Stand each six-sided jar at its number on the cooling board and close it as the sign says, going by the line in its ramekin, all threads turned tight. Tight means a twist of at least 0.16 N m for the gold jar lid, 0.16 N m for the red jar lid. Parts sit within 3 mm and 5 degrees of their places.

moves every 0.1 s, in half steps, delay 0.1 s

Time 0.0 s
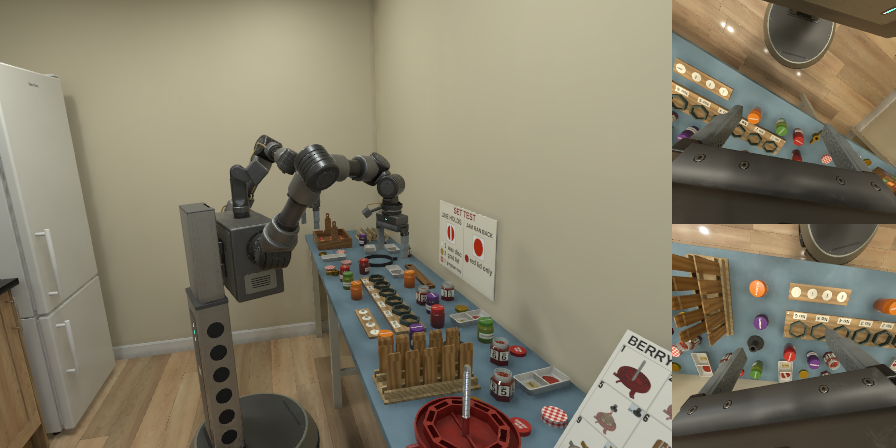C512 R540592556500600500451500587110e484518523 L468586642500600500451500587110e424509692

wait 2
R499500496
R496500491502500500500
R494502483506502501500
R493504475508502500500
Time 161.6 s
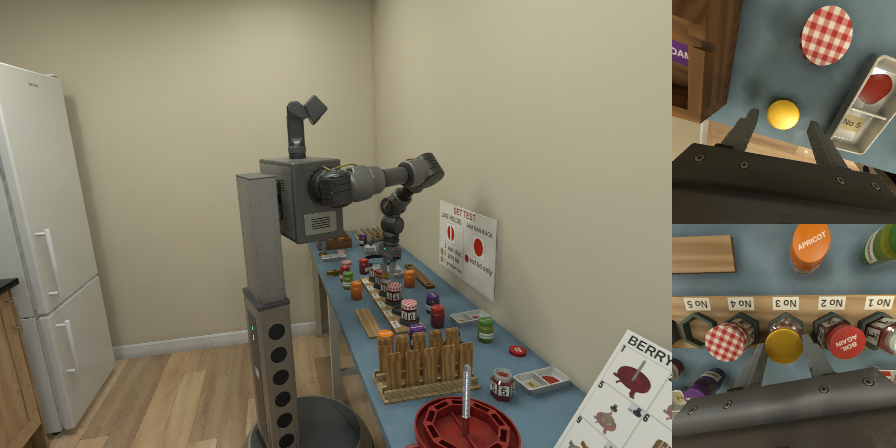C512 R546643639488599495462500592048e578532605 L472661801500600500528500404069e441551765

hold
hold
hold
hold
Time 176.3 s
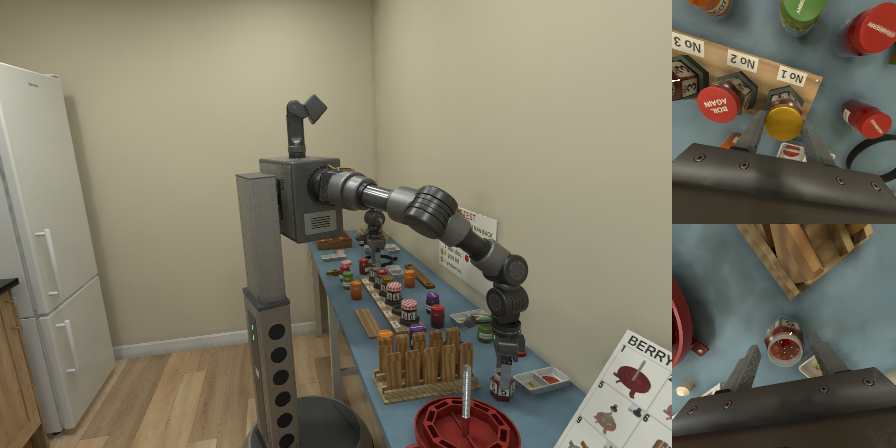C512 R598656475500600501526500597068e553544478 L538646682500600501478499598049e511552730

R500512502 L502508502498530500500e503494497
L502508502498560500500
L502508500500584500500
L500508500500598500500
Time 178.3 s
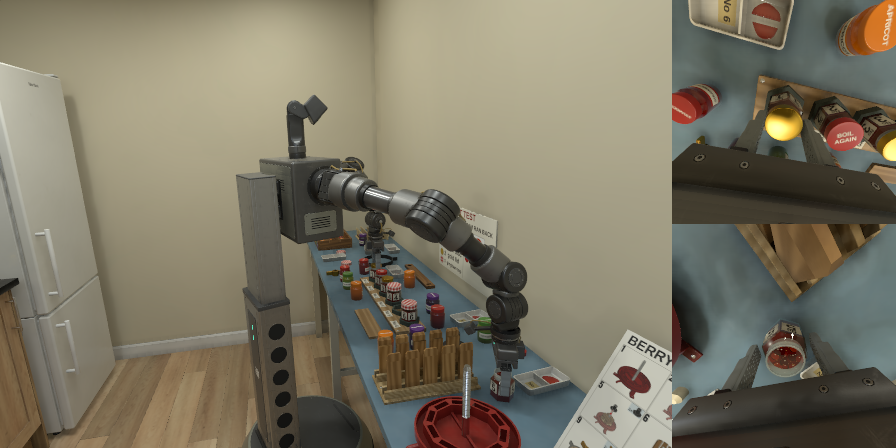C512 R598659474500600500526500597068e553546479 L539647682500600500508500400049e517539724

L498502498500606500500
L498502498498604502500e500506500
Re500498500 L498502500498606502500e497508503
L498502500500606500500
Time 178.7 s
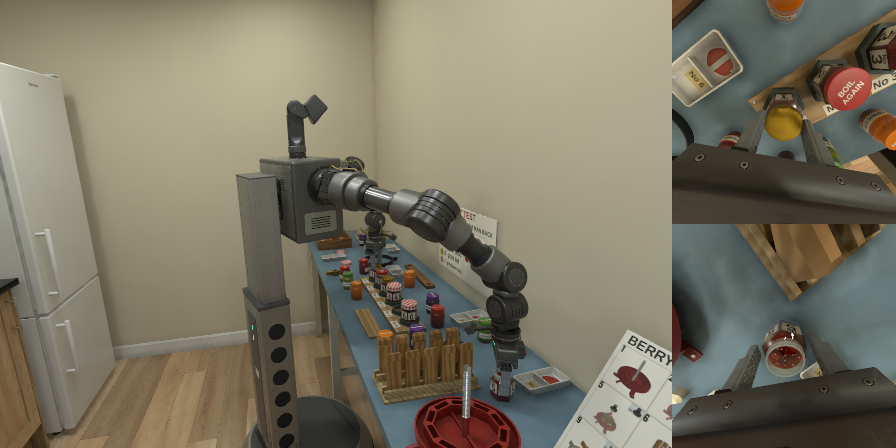C512 R598659474500600500526500597068e553546479 L539647682500600500436500423049e517539724

L498502500500606500500e500502500
Re498500500 L498502500500606502500
Re502498502 L498502500500604502500e500500500
L498502500500606500500e497510503
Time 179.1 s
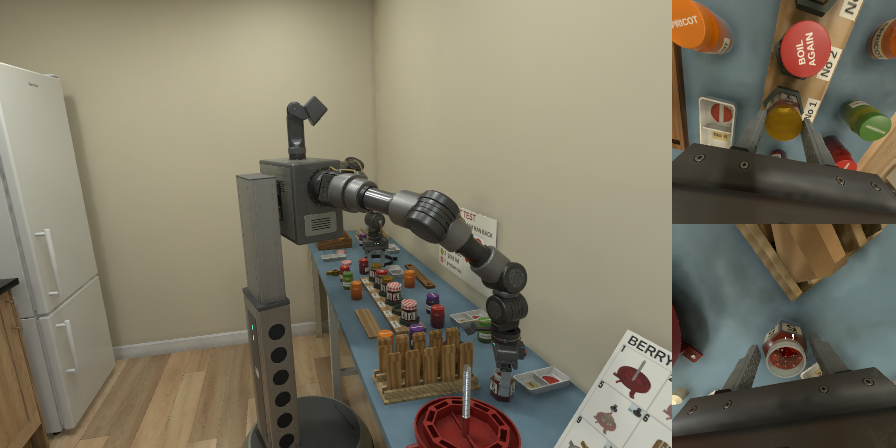C512 R598659474500600500526500597068e553546479 L538647682500600500400500490049e517539724

L498502500498604500500
L498502500500596502500
L498502500500558502500
L498502500500522502500
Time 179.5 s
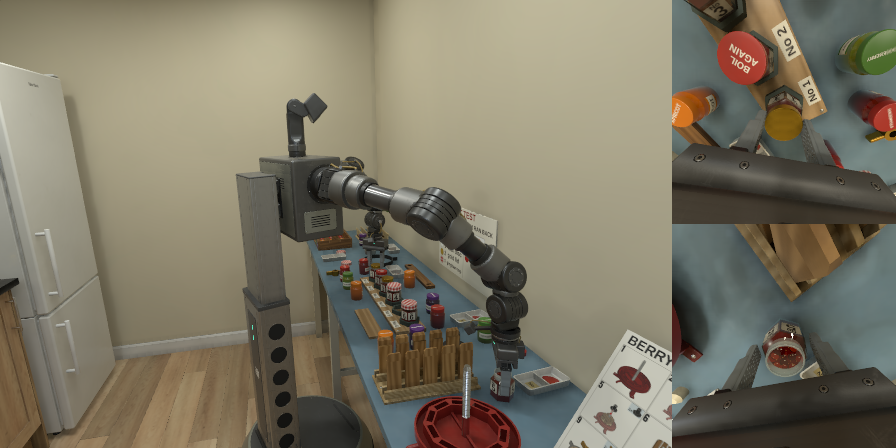C512 R598659475500600500526500597068e554545480 L538647682500600500420500560049e517539724

hold
hold
hold
hold
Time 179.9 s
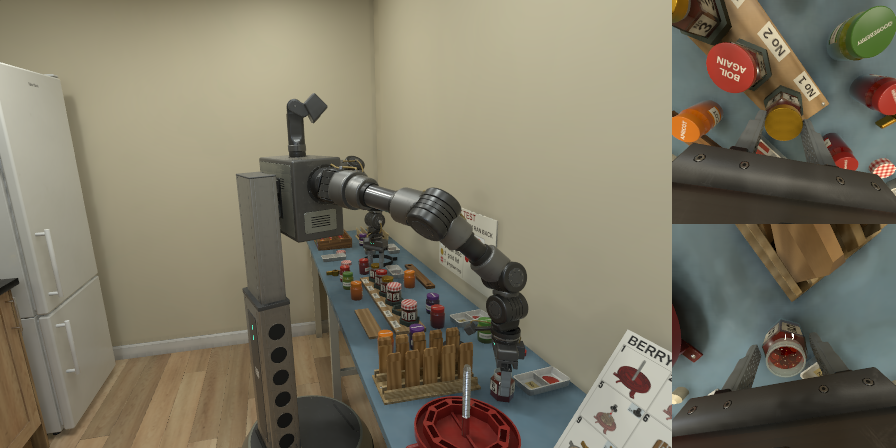C512 R598659474500600500526500597068e554545480 L538647682500600500427500568049e517538724

R500500500500500500472 L498502500500498500510
hold
hold
hold
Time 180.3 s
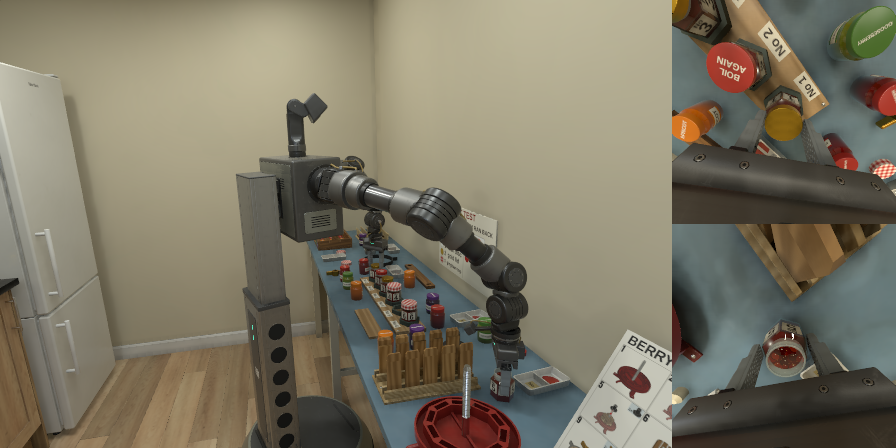C512 R598659474500600500526500597055e554545480 L538648682500600500427500568057e517538724

hold
hold
L500496500500480500500
L502494500500446500500
L500496500500416500500
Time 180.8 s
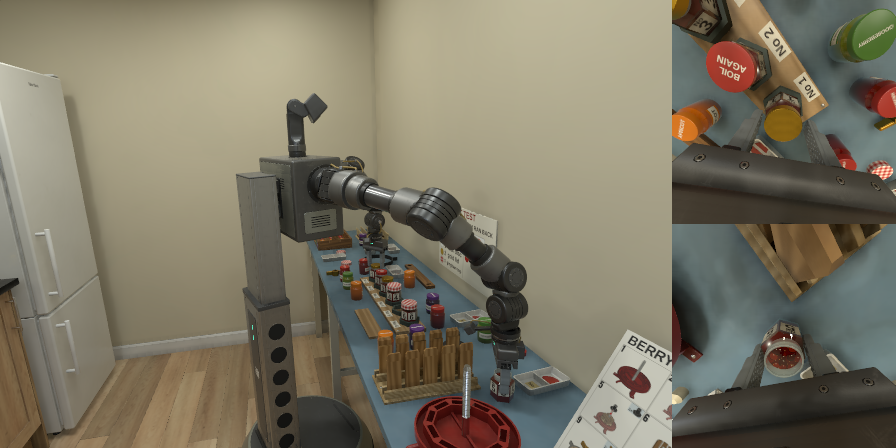C512 R598659474500600500526500597051e554545480 L538648682500600500423500564059e517539724

L500498500500400500500
L500500500500398500500
L500500502500406500500
L500500500500430500500
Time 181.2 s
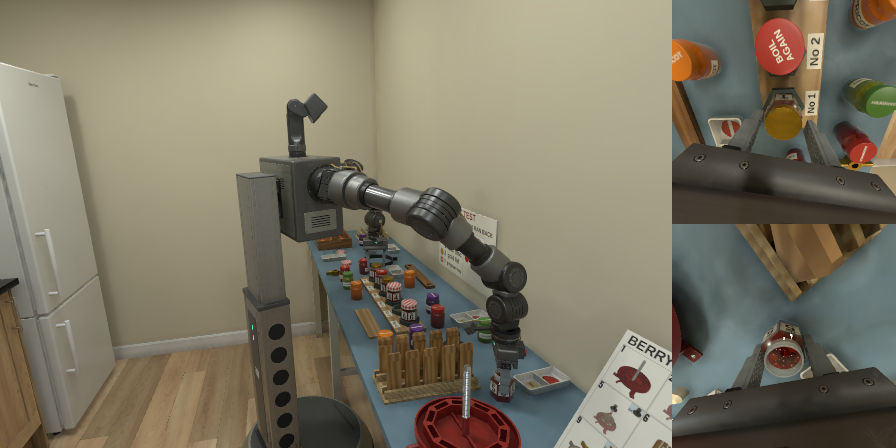C512 R598659474500600500526500597051e554545480 L538647682500600500400500501059e515543726

L500500500500464500500
hold
hold
hold
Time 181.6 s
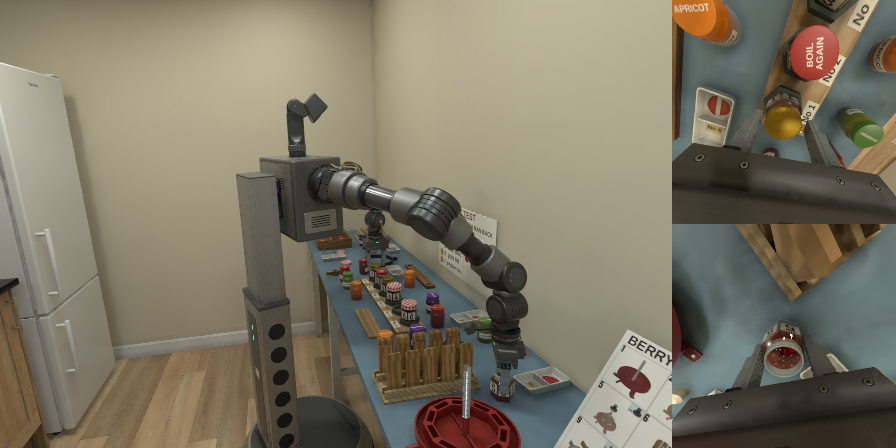C512 R598659474500600500526500597051e554545480 L538647682500600500405500469059e514545727

L500500500500502500478
hold
hold
hold
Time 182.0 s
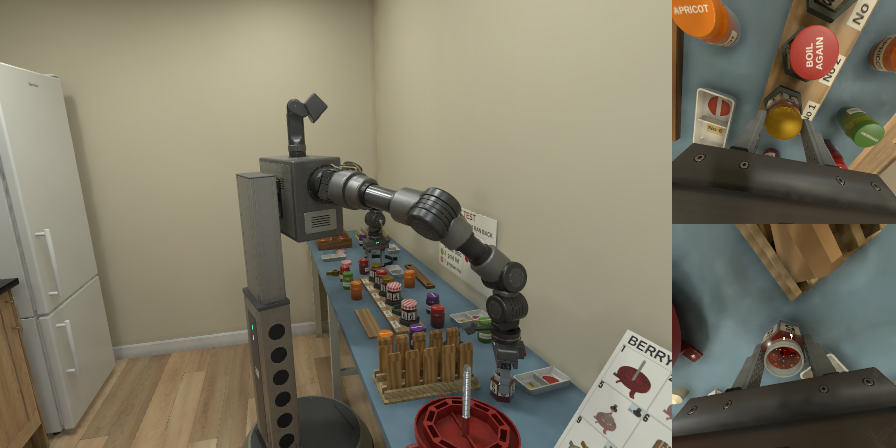C512 R598659474500600500526500597051e554545480 L538647682500600500405500470048e514545727

L498502500500516500500
L498504500500546500500
L498506500500574500500e508486490
L498506500500594500500
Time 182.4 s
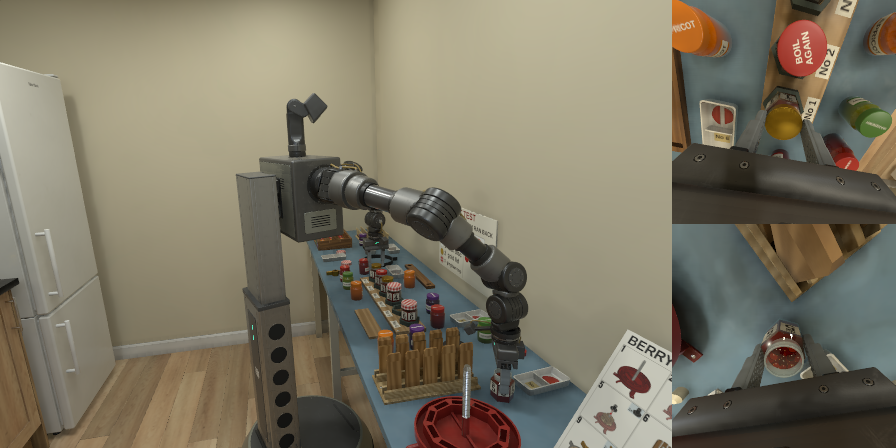C512 R598659474500600500526500597051e554545480 L538647682500600500400500491048e514544727

L498506500500604500500
L498506500500606500500
L498506500500582500500
L498506500500542500500
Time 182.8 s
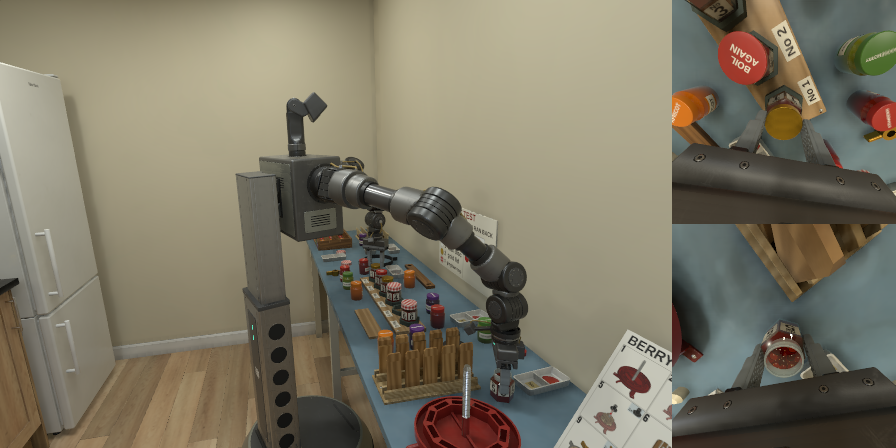C512 R598659474500600500526500597051e555545480 L538647682500600500422500562049e517539724

hold
hold
L500506500500506500520
hold
hold
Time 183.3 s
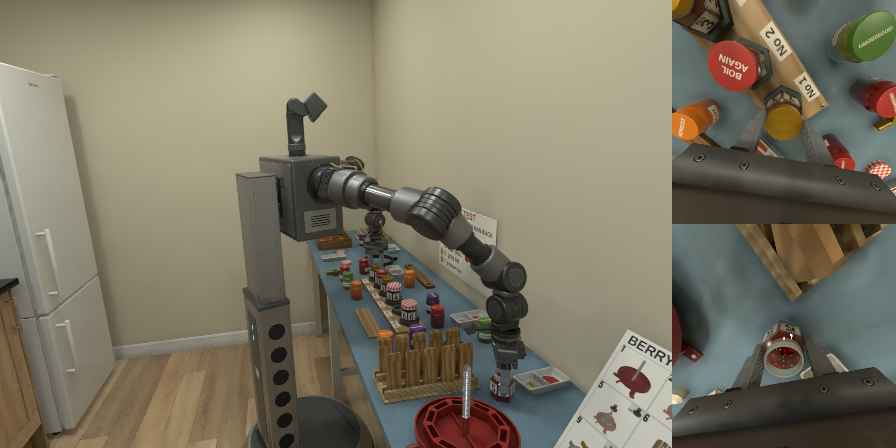C512 R598659474500600500526500597051e555545480 L538647682500600500425500566048e517539724

hold
hold
L498498500
R500494500 L498494500
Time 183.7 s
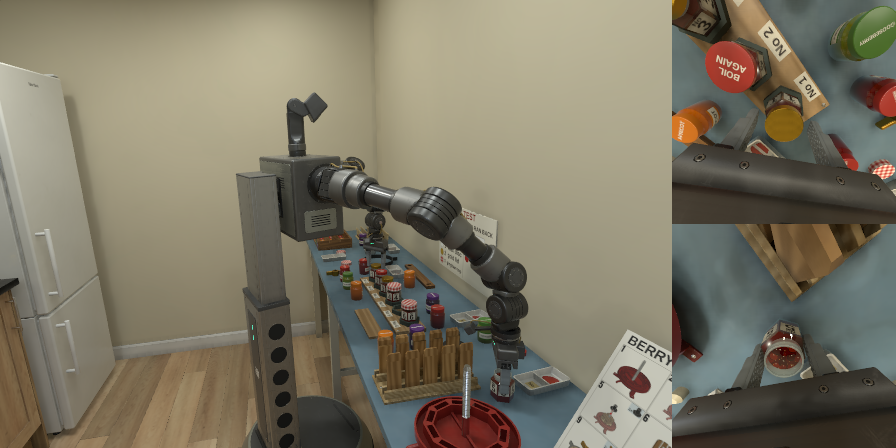C512 R598659474500600500526500597051e555545480 L538648682500600500426500567069e517539724

R501470504 L498472502
R503440512500496500500 L494446511500496500500
R509420541500490500500 L479434543500482500500e466442542
R516414574500480500500 L462440578500468500500e441442570
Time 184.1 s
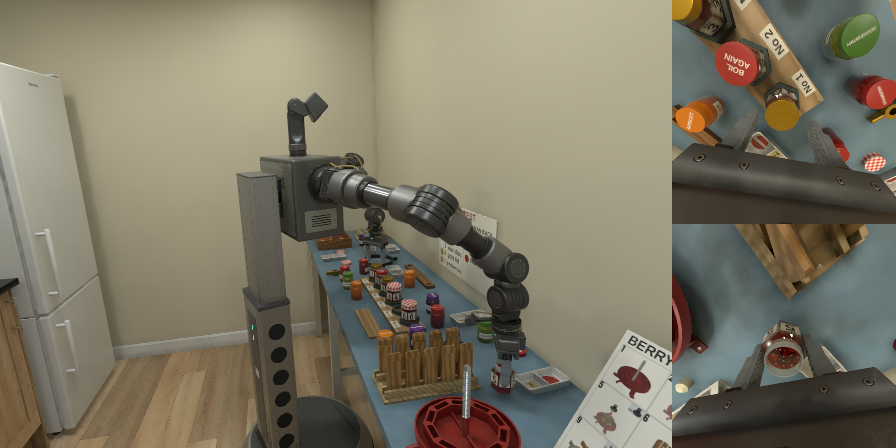C512 R599651476500600500524500597051e552542478 L537640684500600500425500566069e516535725

R522430604500472500500 L451464605500458500500
R522452622500466500500 L449490615500452500500
R518472629500464500500 L447512616498452500500e398522587
R511480628500462500500 L449518613500454500500e396532578
